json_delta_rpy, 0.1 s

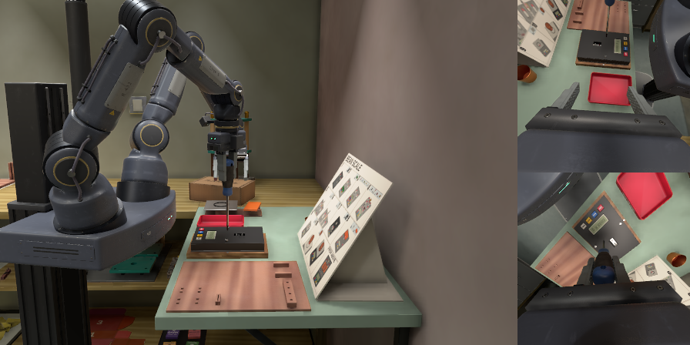R 345 73 214, 0 0 -100, 43 90 0, 32. L 296 315 159, 14 -69 -71, -98 -20 0, 89. Base. Camera 616 -1023 443, -16 97 -19, 99 17 1

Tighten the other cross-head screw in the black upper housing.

{"right": {"position": {"x": 0.8, "y": -5.8, "z": -0.1}, "rotation": {"roll": 0.4, "pitch": -0.3, "yaw": 11.3}, "grip": 0.00}}
